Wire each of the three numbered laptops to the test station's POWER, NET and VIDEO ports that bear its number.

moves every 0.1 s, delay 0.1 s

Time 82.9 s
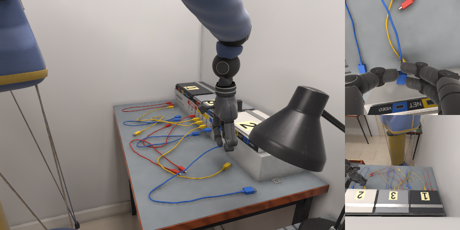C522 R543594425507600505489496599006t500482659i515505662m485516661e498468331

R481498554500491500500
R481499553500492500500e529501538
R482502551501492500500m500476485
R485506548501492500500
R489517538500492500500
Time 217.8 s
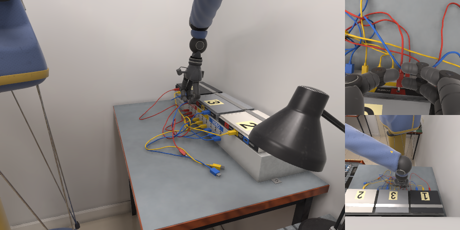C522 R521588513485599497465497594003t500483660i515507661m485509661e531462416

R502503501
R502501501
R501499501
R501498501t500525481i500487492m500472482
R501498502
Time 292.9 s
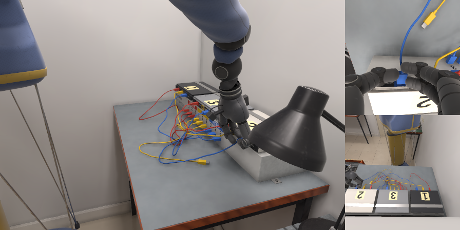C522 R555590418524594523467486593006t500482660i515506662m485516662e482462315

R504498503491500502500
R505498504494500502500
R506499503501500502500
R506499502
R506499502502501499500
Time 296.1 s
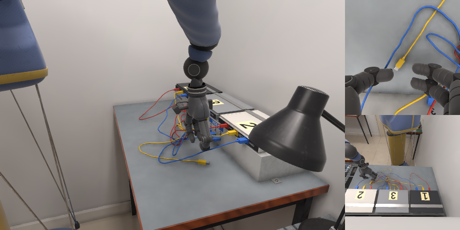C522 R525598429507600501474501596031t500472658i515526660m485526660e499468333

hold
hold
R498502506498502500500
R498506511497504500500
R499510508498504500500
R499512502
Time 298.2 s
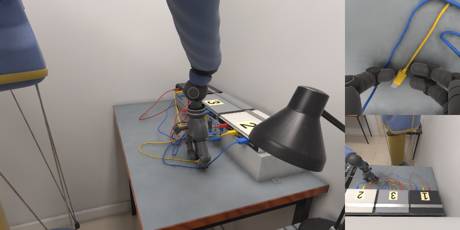C522 R525616429507600498478504598025t500476658i515523660m485523660e504474339

Ri500495500m500495500
Rt500503500i500495500m500495500
Rt500503500i500495500m500495500
Rt500504500i500495500m500495500
Rt500504500i500495500m500495500
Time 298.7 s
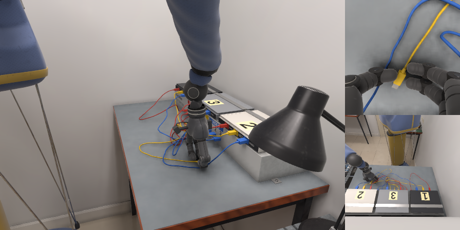C522 R525616429507600498478504598013t500480659i515516660m485515660e504474339

Rt500504500i500495500m500495500
Rt500499500i500495500m500501500
Ri500494500m500501500
Ri500494499
Ri500494499
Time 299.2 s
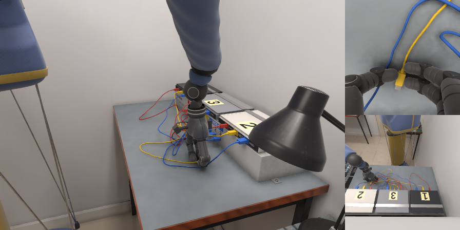C522 R525616429507600498478504598009t500480659i515510661m485514660e504474339

Ri500494499
Rt500506497i500496497m500496498
Rt500516492i500489493m500488494
Rt500524485i500482487m500481489
R499494500t500525483i500480485m500479487
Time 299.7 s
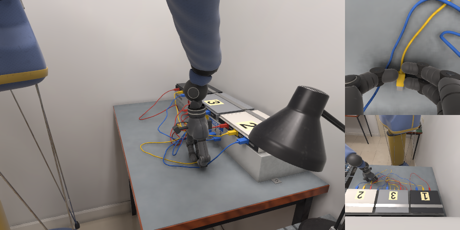C522 R525616429507600498478504598005t500482658i515507661m485513660e504474339

R499486500t500525483i500479486
R499476499m500478487
R498466498t500525483
R496458498500499500500t500525482
R495451499501498500500
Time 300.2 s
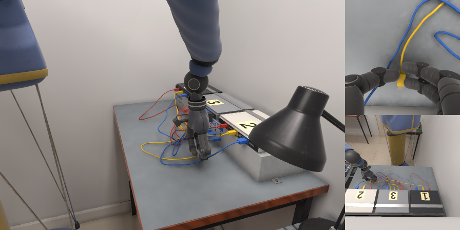C522 R525607428507600498478503598004t500483659i515507661m485513661e501471336

R493449503501498500500
R491450510501497501500
R488459524501497501500t500526482i500478485m500477486
R486473541501497501500
R484485554501497501500
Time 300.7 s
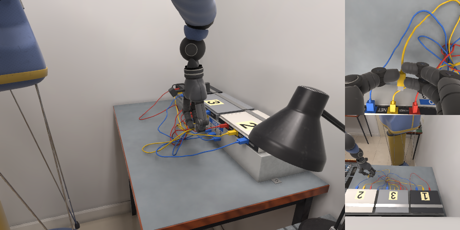C522 R521581434507600501473501596004t500484659i515507661m485514661e500467334

R483490557e532512542
R484492556501498500500e530509545
R485495555501497500500e528509544
R487501551501497500500t500523484i500480486m500478488e525510545
R491505550502497501500t500520487i500482488m500481490e522506546
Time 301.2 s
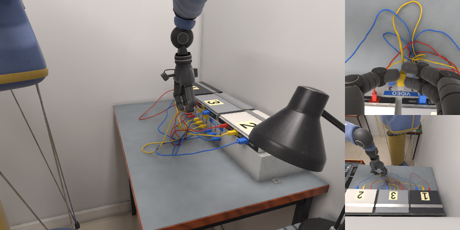C522 R514577461506600503469499595004t500484659i515507662m485514661e514472354

R494507550t500519488i500483489m500482490e521497544
R495509548502498500500t500521486i500482488m500481489e519493547
R495508542t500523484i500480486m500479487e515493541
R496506531501498500500t500525482i500478485m500477486e510494530
R497503518t500526481i500477484m500476485
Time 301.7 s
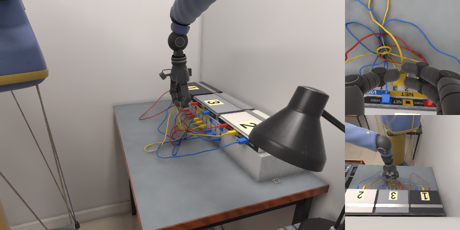C522 R510582488505600505466497594004t500484659i515507662m485513661e526471384

R497501506
R498497501t500524484i500479486m500478487
Rt500521486i500482488m500481489
Rt500520487i500483488m500482490
hold
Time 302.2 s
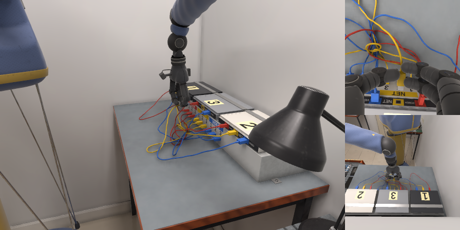C522 R510583491505600506465496593004t500484659i515507662m485513661e526471386

hold
hold
hold
hold
hold
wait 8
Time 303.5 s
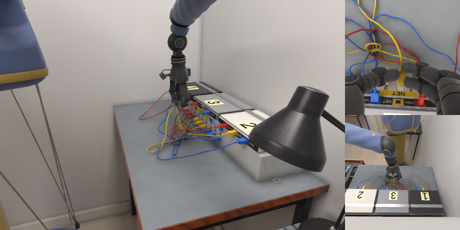C522 R510583491505600506465496593004t500484659i515507662m485513661e526471386

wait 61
R506501503
R513504506
R520508509
R521510509
R513506505501500499500
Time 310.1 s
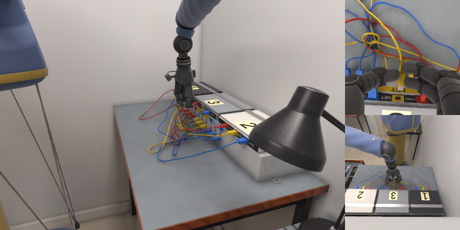C522 R518587495505600506464496593004t500484659i515507662m485513661e527472389

R503501501t500521486i500482487m500481489
Rt500522485i500481487m500480488
hold
hold
hold
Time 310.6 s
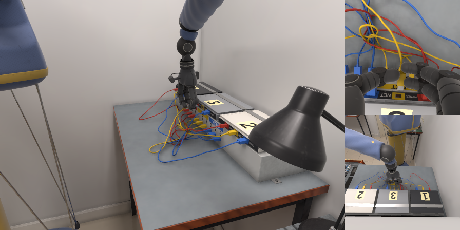C522 R519587495506600507464496593004t500484659i515507662m485513661e527473388

hold
hold
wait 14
R504499502499500501500
R509499503499501502500
R511499504
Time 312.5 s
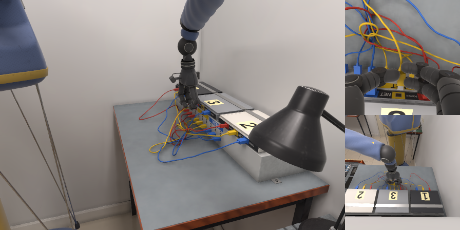C522 R521587496505600506464496593004t500484659i515507662m485513661e527473388

R510500503500501501500
R507501503500501501500
R504502502
R503503502e501498503
R503502501e500499501
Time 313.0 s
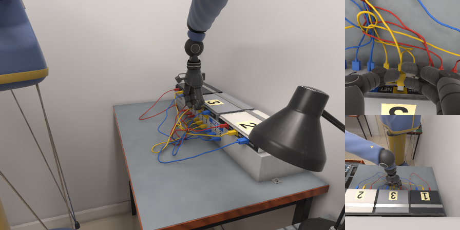C522 R526589497503600506466495594004t500484659i515507662m485513661e527473390

R502500501
R501499501
R501499501
R502498501t500524483i500479485m500478487
Rt500526481i500477483m500476485
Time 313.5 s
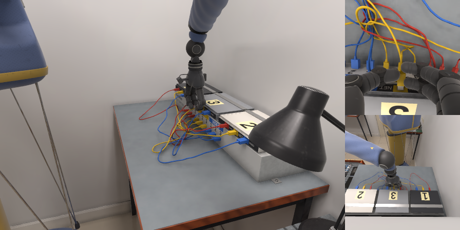C522 R527590498503600506466495594004t500484659i515506662m485513661e527473391

hold
hold
R501499500502500500500
R501498501503500500500
R501498501499500500500
R501498501494500499500
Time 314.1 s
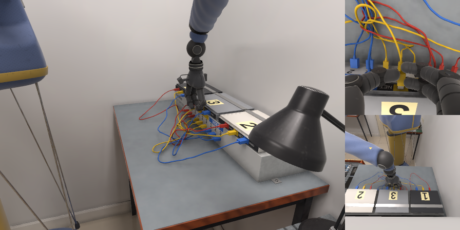C522 R527589498503600508466493594004t500484659i515506662m485513661e527473389

R502499502497500499500
R505499502501500500500
R507498501
R508498502
R507499503
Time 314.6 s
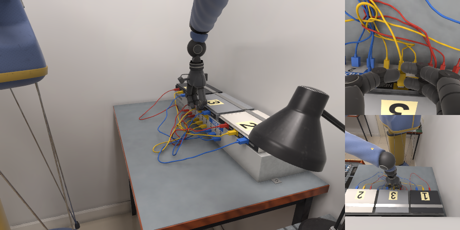C522 R529589498503600505466496594004t500484659i515506662m485513661e528473392

hold
hold
R502498501t500524485i500481487m500480489
R500498500t500507503i500501503m500498504
R498495500t500483513i500524510m500518511
R497492499t500471514i500534511m500528512
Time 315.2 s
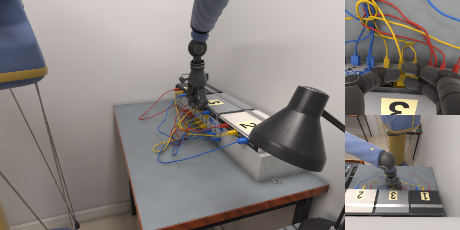C522 R529589498503600505466496594004t500484661i515507663m485514662e528473392

R494488499t500467510i500536510m500532510
R490482498t500481503i500521505m500519505
R486477496499500501500t500489500e500487497
R484473494t500497498m500501501e501477499
R483472495499500501500t500500499e501474499
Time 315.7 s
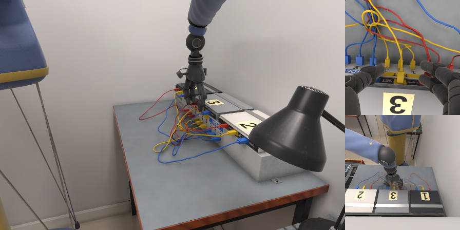C522 R526583497503600505466496594071t500452675i515545676m485546676e527469390

R482475495t500501501
R482477496499500501500
R482479495498500501500t500501501
R483477495e499464503
R483477495e498458502
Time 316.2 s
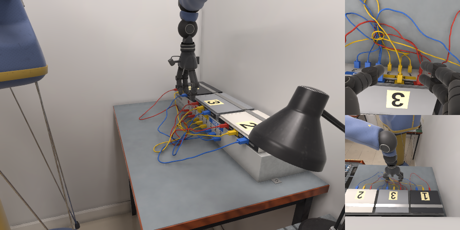C522 R516569494502600503466497594071t500452675i515545676m485546677e527458389

R481473494499500500500e497463500
R480472494499500501500e496472499
R481477494498500501500e497478500
R483478495e497482499
R483478496e497483497
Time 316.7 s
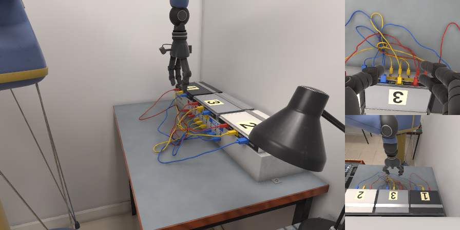C522 R508558492501600502466499594071t500453675i515545676m485546677e526444389

R483478495499500501500e496481497
R483477495e496484496
R482478496499500501500e497490495
R484481496e497493496
R487483496
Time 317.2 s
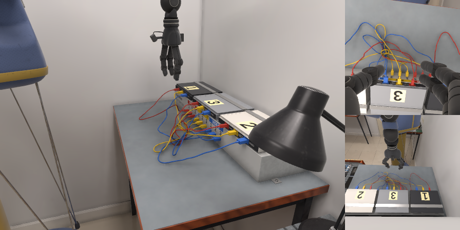C522 R499546489501600501466499594071t500453675i515545676m485546677e524433388

R489486497499500501500
R491489498e497491499
R494493499499500500500
hold
hold
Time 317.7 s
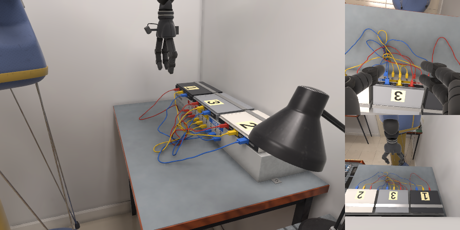C522 R495541487500600500466500594071t500453675i515545676m485546677e523429388

hold
hold
hold
hold
hold
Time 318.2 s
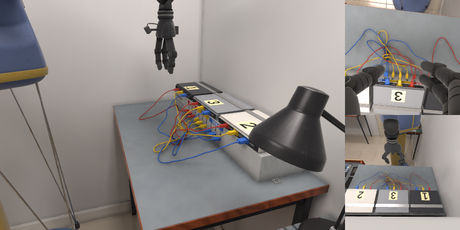C522 R495541487500600500466500594071t500453675i515545676m485546677e523430388

hold
hold
hold
hold
hold
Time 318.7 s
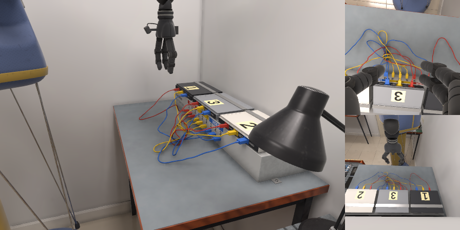C522 R495541487500600500466500594071t500453675i515545676m485546677e523430388

done
